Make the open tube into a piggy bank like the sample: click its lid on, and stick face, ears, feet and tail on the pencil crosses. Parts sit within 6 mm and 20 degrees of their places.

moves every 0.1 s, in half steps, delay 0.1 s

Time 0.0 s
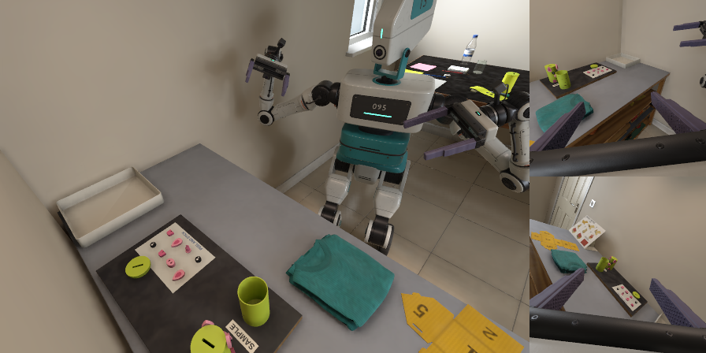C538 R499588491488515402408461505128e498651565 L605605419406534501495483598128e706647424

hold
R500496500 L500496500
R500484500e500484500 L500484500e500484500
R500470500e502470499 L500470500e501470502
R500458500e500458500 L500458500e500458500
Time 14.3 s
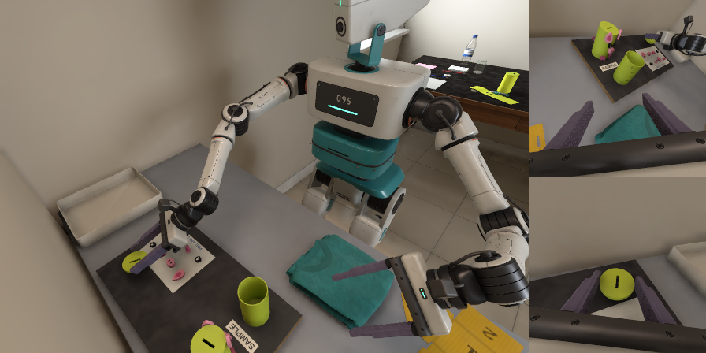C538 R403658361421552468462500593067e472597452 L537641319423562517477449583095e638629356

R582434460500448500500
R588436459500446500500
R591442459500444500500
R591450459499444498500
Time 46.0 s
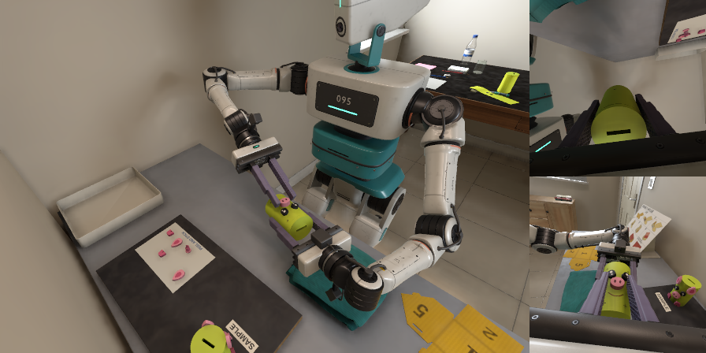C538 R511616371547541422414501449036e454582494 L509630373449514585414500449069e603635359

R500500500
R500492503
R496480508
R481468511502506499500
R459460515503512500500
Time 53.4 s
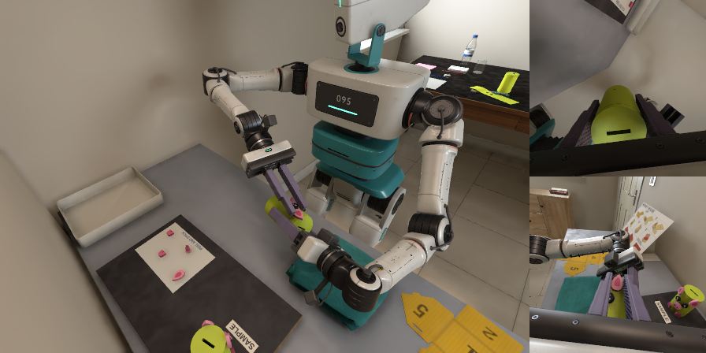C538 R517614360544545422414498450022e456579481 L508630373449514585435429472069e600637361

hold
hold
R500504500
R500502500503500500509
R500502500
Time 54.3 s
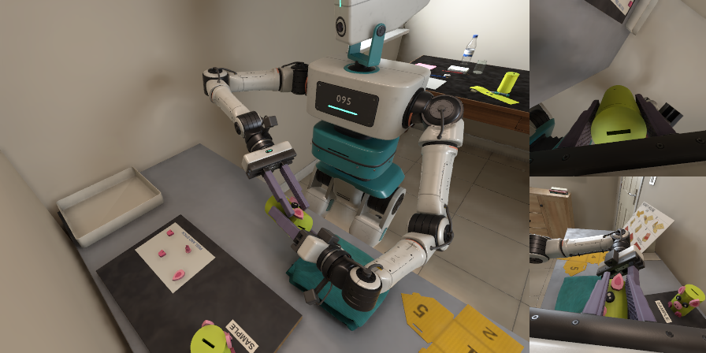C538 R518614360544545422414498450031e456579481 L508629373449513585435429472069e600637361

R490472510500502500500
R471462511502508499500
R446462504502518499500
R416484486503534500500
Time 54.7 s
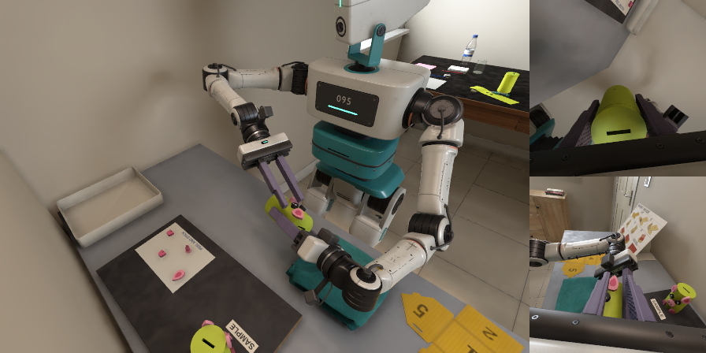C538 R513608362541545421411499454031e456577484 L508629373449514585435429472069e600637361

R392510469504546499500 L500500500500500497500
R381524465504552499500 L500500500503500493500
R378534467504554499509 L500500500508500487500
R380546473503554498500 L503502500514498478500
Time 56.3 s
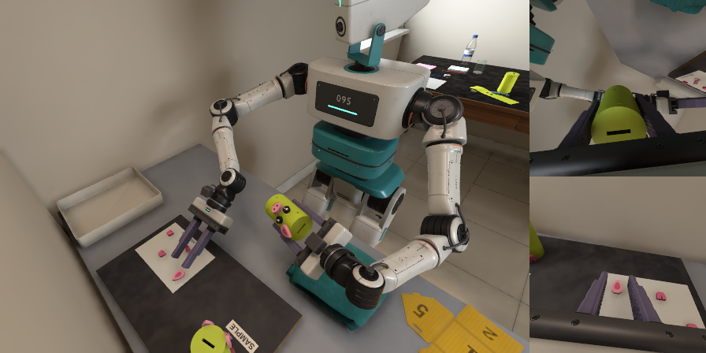C538 R435660359444553437425500566040e461604473 L510630374450514585436561452069e606634357

Re502504499 L500498500509498486500
L501500502504500492500
hold
hold
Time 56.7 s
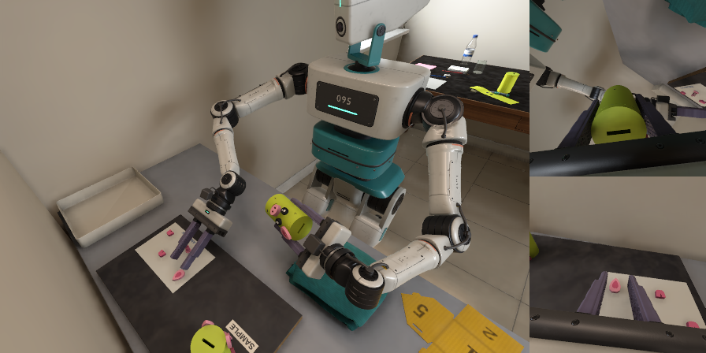C538 R435661359443553437426500567040e461605473 L510630374450514586444570456069e606633357

hold
R496508495
R492520489
R489528485
R491532487
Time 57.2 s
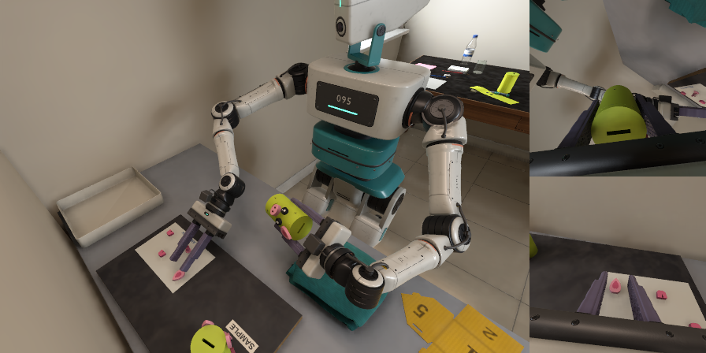C538 R434663358443553437426500567040e462606471 L510630374450514586444570456069e606633357

R496530491e508500484
R498522497500498500480e502486489
R499510498
hold
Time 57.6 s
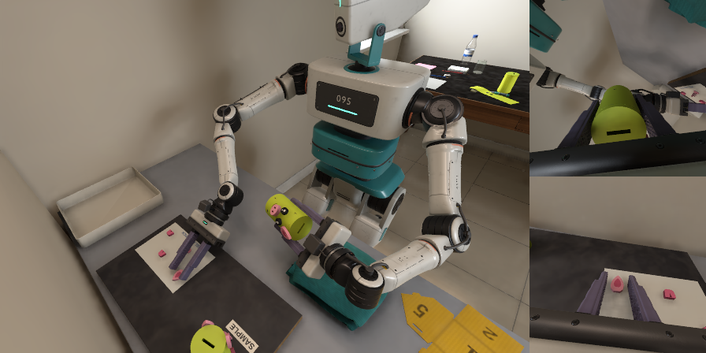C538 R432669356443553437426500567040e464607468 L510630374450514586444570456069e606633357

hold
hold
hold
R500498500
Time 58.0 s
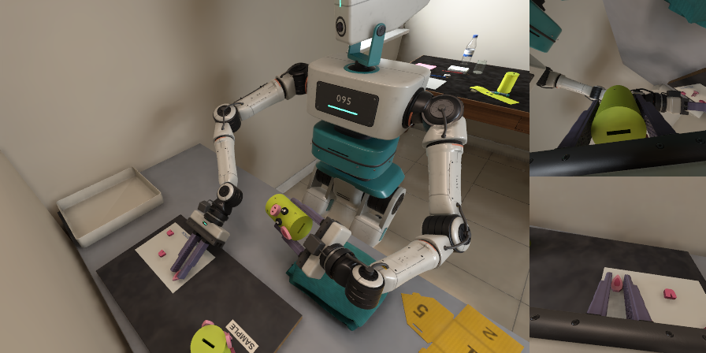C538 R432670356443553437425500567023e464607468 L510630374450514586444570456069e606633357

R500486500
R501470502
R509450499499496498500
R521434495499490498500
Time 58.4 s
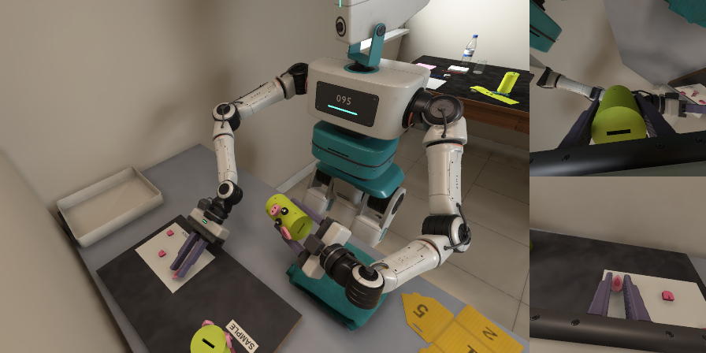C538 R432667356443553437425500567022e463605469 L510630374450514586444570456069e606633357

R541418492500482500500
R561408488497474500500e480446524
R571404486496468501500e481438526
R576404485496466501500
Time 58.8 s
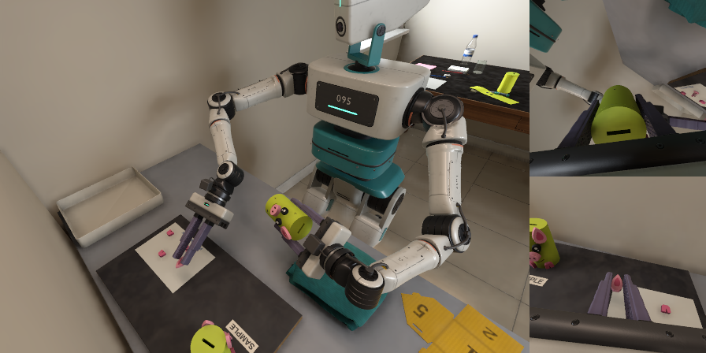C538 R441649354453552429417501556022e459596473 L510630374450514586444570456069e606633357

R576402485497466500500
R577400487497466500500e494438519
R583404489494464499500e497440517
R589410493494462499500e500440517 L500502500
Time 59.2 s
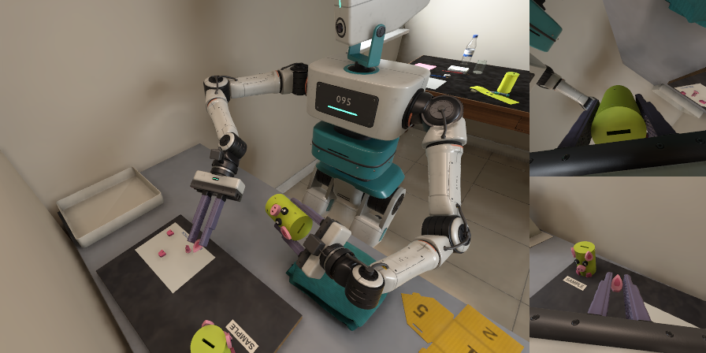C538 R458628351472550418406502533022e457582478 L510629374450514586444570456069e606633357

R597424502496458501500e503444518
R607432509496454501500
R616450520494450499500
R621466528494448499500
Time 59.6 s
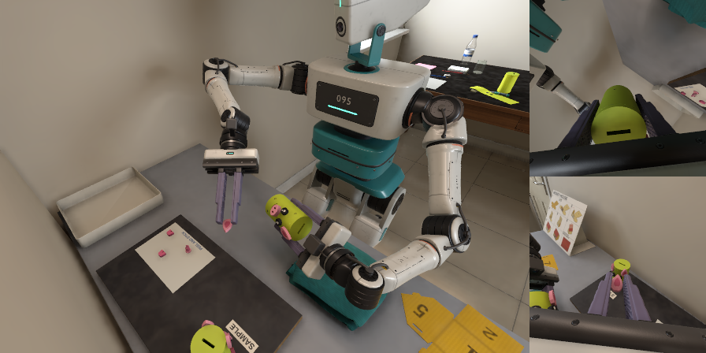C538 R479610351499547411400502502022e457570482 L510630374450514586444570456069e606633357

R619480532494448499500
R615486533494452499500
R599494532494458499500
R578506526496466501500
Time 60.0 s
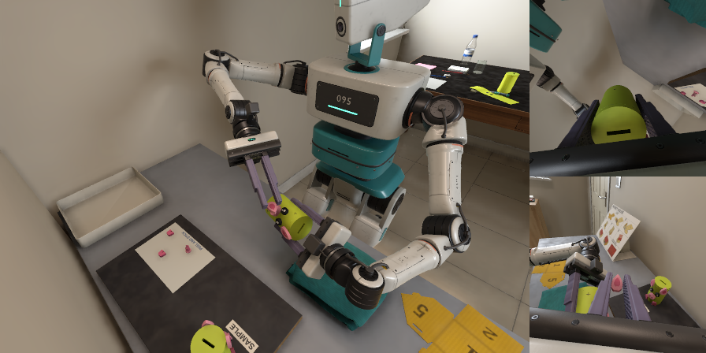C538 R505604357532542415406502465022e458567484 L510630374450514586444570456069e606633357

R547516513497480500500
R522522504
R507516500500498500500
R502506499500498500500
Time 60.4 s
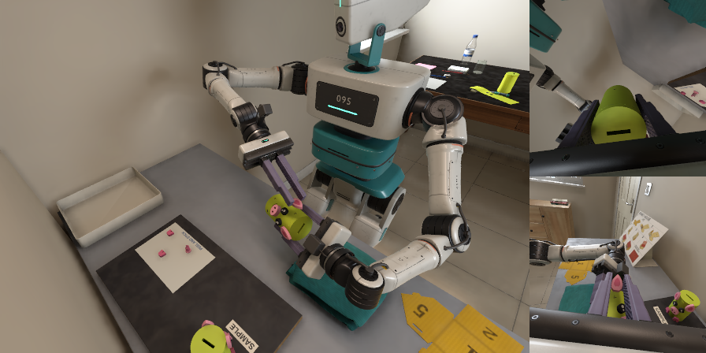C538 R517606360546541421413501450022e456575483 L510630374450514586444570456069e606633357

hold
hold
R498510501
R494522502502500499500
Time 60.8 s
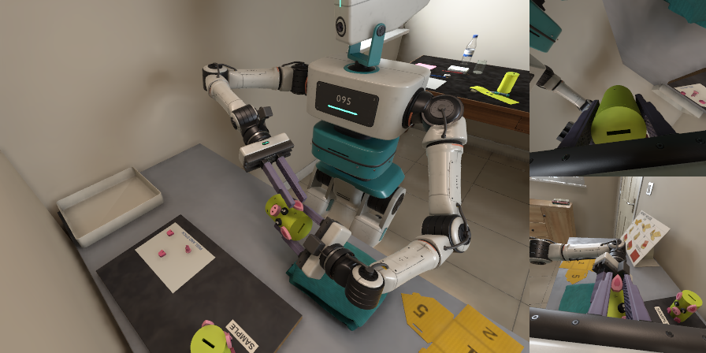C538 R517607360546541421414501450022e456576482 L510630374450514586444570456069e606633357

R494526502
R497522500500498497500
R502520499
R500516500500500500500
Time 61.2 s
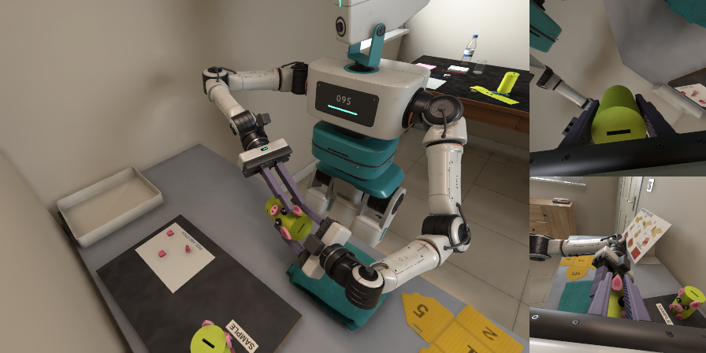C538 R516612360547541422414502449022e456580483 L510630374450514586444570456069e606633357

R500510500
hold
hold
R500502500e502490496
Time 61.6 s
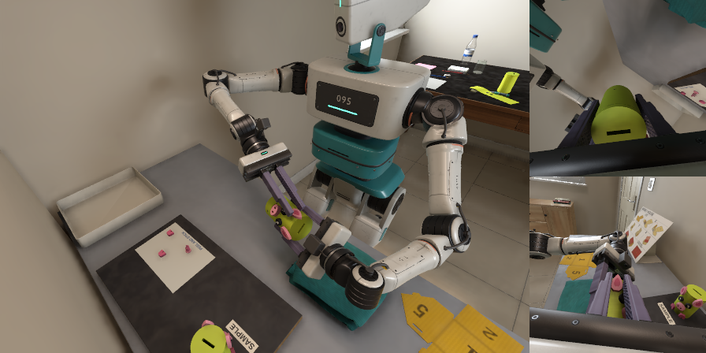C538 R516614360547541422414502449022e456581482 L510630374450514586444570456069e606633357

R502504499e500492500
hold
hold
R500504500
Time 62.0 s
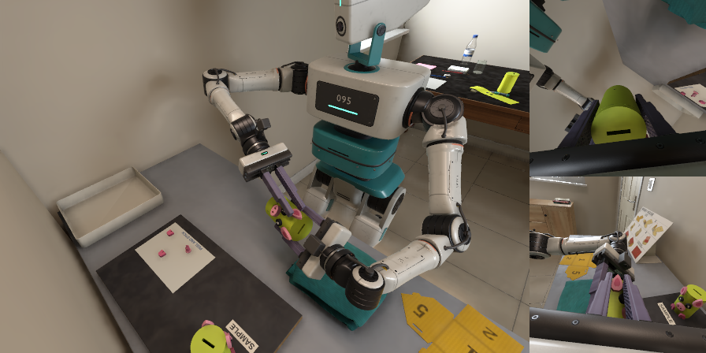C538 R516614360547540422414502449022e456580482 L511630374450514586444570456069e606633357

hold
hold
hold
R500502500500500500509
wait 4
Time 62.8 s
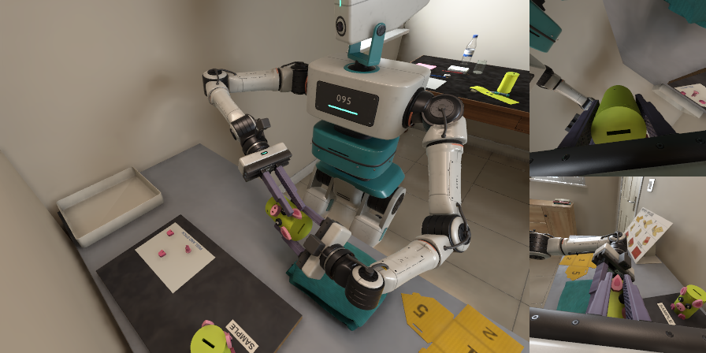C538 R516615360547540422414502449030e456580482 L510630374450514586444570456069e606633357

hold
R500496500
R496486505
R491474511500502500500
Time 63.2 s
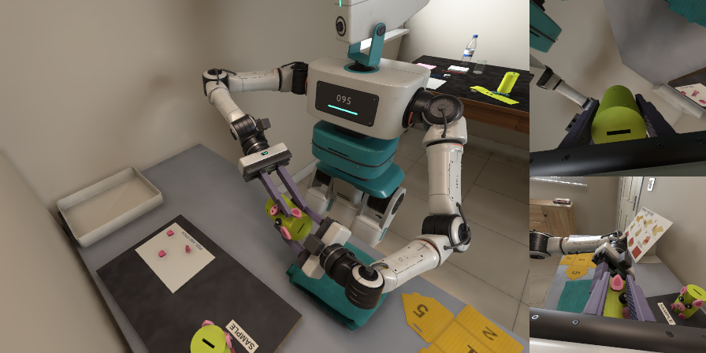C538 R516614360547540422414502449031e456580482 L510630374450514586444570456069e606633357

R471462518503506500500
R449460522503514500500
R414482520504528499500
R384508517507542500500
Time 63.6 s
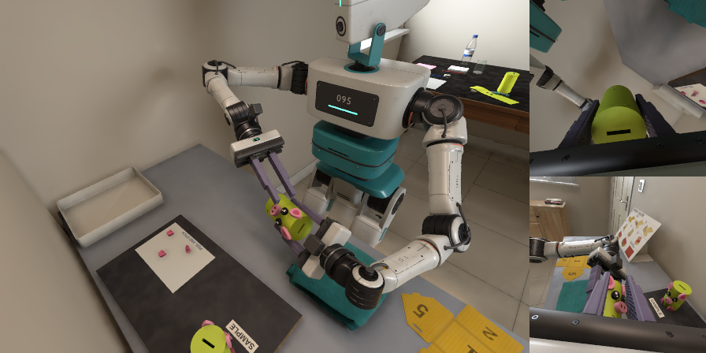C538 R508607364541542419410503457031e455575489 L510630374450514586444570456069e606633357

R370520515508548501500 L500500500496500505500
R367526517508548501500 L500500500493500510500
R368536521507548500500 L499502498492500516500
R371546526507548500506e492536533 L499502498490502520500
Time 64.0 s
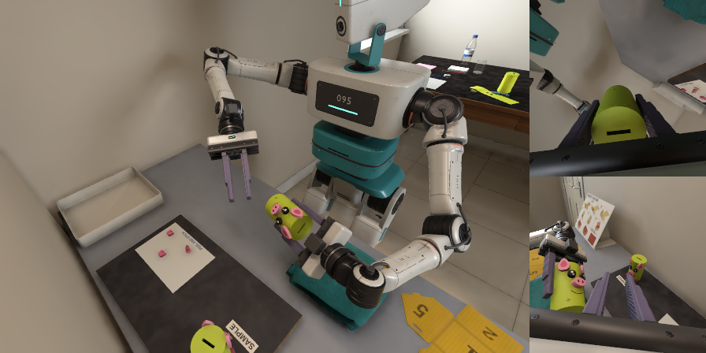C538 R479612369510547412401504491031e456567499 L510630374450515585440565453069e606633357

R379556533507546500500e494538526 L499500498490502517500
R386564537507542500500 L500500500493502510500
R396576540506538501500 L500500500496502505500
R404582545506536501500 L500500500500500503500
